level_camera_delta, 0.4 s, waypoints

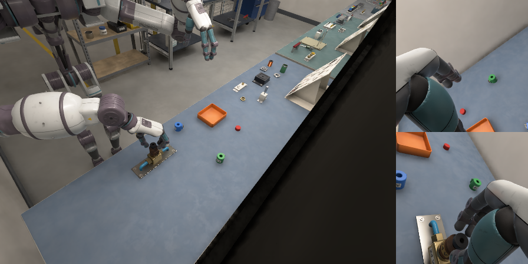R -131 677 508, -2 100 0, 99 1 13, 33, tips 22 31 153, 34 85 155, 9 85 154. L 32 381 797, 0 100 0, -68 0 74, 119, tips 21 14 152, 30 -130 154, 6 -130 154. Camera 804, 7 75 66, 100 -9 0

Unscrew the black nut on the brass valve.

R500500500499584500501t500500500i500500500m500500500 L500499500500500500500
